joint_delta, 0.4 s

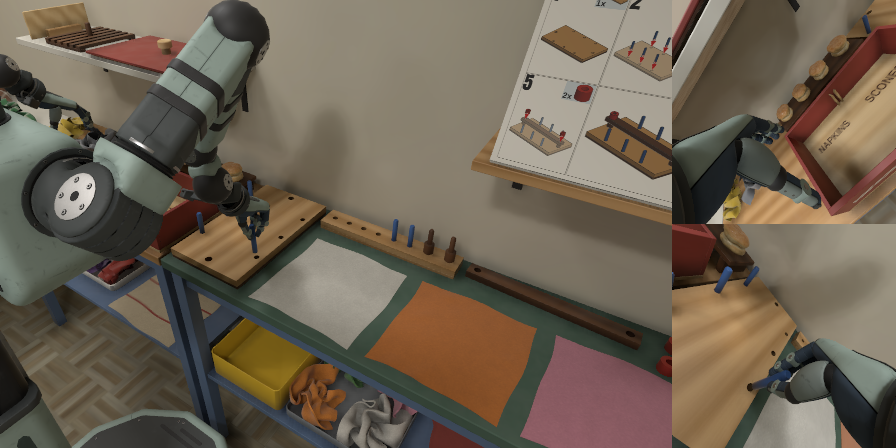R joints 128 4 34 136 44 36 26, 409 -116 97, 1 0 -100, 100 0 1, 3, tips 12 30 105, 21 46 107, 6 45 105, -8 36 47. L joints 147 9 -66 131 -57 1 -45, 361 423 208, 0 0 -100, -100 0 0, 81, tips 13 10 103, 18 -89 104, 3 -89 105, -11 -90 102. Torso joints 722. Base. Camera -165 -699 694, 69 44 -58, 55 -84 2

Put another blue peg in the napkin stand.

R479492489495500529507497t503514496i496487495m499496497r500500500
